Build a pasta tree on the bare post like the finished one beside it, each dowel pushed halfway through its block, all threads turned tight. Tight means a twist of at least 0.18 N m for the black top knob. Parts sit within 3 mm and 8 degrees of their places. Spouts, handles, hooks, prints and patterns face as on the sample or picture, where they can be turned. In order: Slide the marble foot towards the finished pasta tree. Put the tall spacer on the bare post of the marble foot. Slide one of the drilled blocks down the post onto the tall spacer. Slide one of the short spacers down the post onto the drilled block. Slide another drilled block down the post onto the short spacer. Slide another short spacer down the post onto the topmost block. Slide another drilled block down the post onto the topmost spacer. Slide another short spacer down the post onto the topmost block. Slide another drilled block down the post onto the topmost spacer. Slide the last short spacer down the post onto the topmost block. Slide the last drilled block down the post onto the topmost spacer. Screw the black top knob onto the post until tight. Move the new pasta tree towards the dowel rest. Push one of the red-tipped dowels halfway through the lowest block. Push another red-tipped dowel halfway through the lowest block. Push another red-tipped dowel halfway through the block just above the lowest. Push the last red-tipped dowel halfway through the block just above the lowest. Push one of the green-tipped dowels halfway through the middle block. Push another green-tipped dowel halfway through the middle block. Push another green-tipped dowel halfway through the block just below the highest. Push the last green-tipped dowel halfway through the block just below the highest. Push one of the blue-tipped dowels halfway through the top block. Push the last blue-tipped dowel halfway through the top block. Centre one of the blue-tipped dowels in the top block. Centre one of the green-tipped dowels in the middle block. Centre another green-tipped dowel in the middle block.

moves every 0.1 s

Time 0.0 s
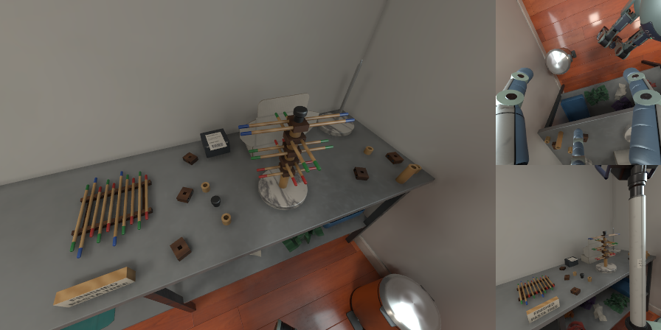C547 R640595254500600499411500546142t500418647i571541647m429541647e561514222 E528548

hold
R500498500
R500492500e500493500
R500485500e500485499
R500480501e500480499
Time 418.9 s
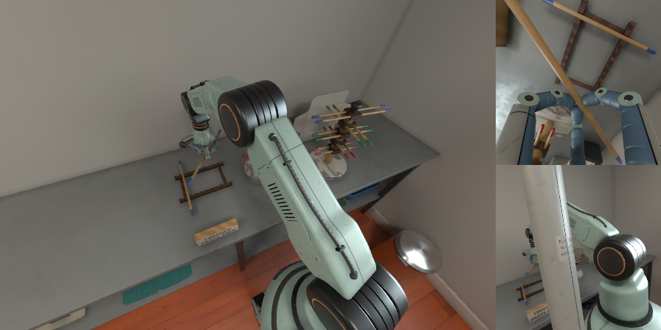C550 R457649385502600493476507597009t500487631i513507632m491503630e501555323 E478550

R509473503498518498500
R510472503498518498500
R511472503498517498500
R512470503498517497500
R512470503498518497500
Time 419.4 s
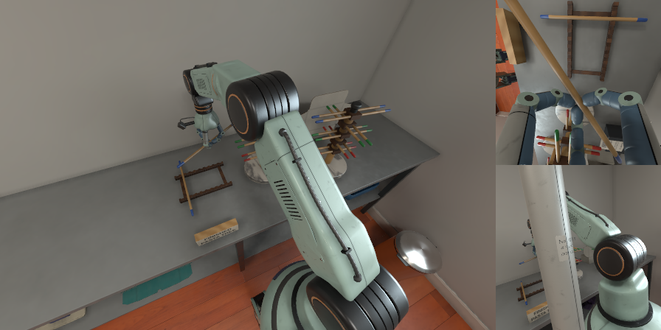C550 R463633387504599489510510599009t500487631i513507632m491503631e505550322 E478550

R512470504499518497500
R511473503499518497500
R509477503499517497500
R507481503499517497500
R507485502498518497500
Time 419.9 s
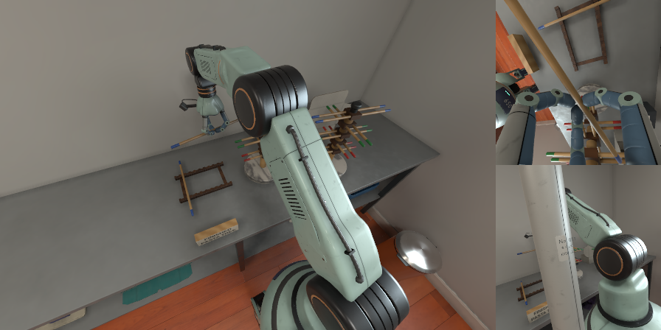C550 R468620389505599486542510590009t500487631i513507632m491503631e508548322 E478550

R506488501498518497500
R504490502499517497500
R503492501499514497500
R502495500499510498500
R501497500500506499500
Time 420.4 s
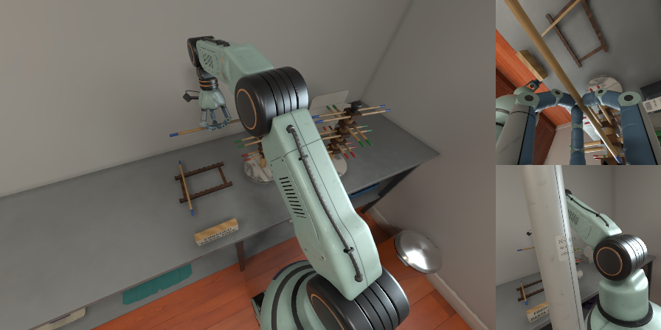C550 R470616389505598483565509576009t500487631i513507632m491503631e509549324 E478550

hold
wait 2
Rm503501499
hold
hold
R503500500
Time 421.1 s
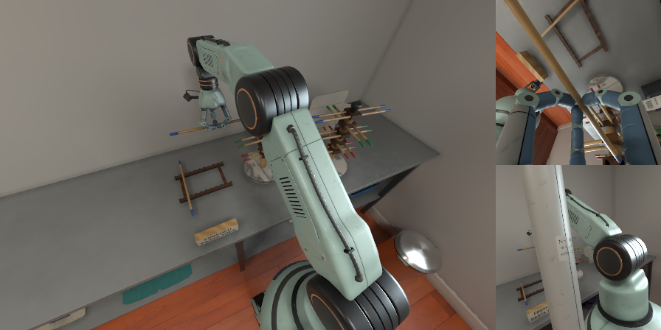C550 R470616389505598484565509575009t500487631i513507632m491503631e509548323 E478550

R507500500499499501500
R510499501499498502500
R510499502
R510499503
R511500504
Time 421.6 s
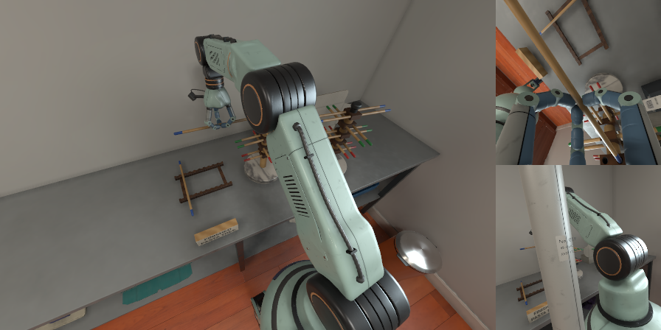C550 R474615390504598483564511576009t500487631i513507632m491503631e512547323 E478550

R512500505
R513500505
R511500504
hold
hold
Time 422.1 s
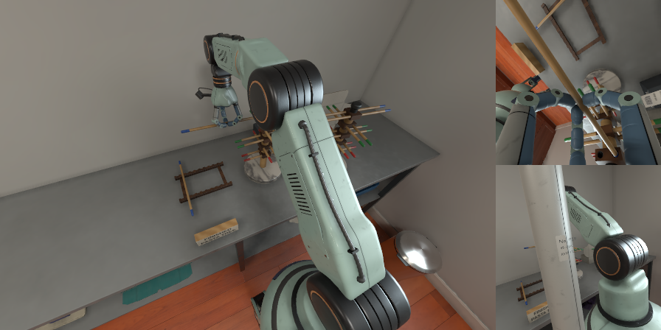C550 R480615392504598483564511576009t500487631i513507632m491503631e514546324 E478550

hold
R505500502i495497497m504500498
R515500505
R524500508
R529500511
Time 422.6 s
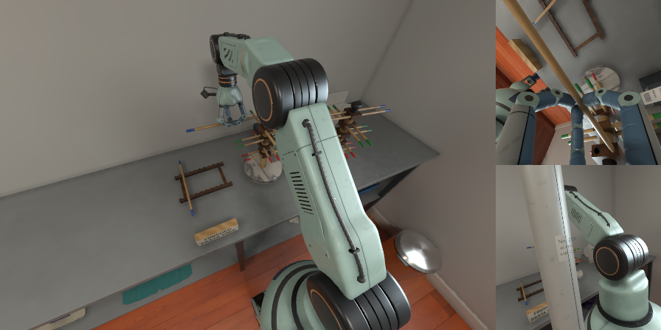C550 R486615394504598483564511576009t500487631i513507632m491503631e517545325 E478550

R529500511
R527500510
R520500507
hold
Rm503501499
